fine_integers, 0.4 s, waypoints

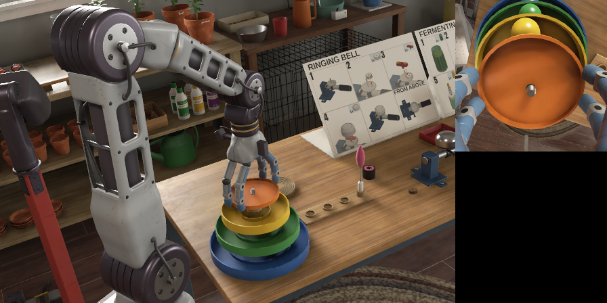R 639 16 168, 0 0 -100, 100 1 0, 109, tips 19 -63 147, 18 62 147, -18 63 147, -18 -63 146. Base. Camera -135 -679 835, 63 62 -48, 65 -75 -12
63857,1601,16823,-22145,-22280,2,10859,1866,-6260,14711,1842,6199,14684,-1842,6251,14699,-1842,-6304,14643,0,0,0

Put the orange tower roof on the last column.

63876,1702,16139,-22176,-22305,113,11122,1860,-6467,14717,1842,6299,14684,-1842,6351,14699,-1842,-6503,14616,-19,-22,-2
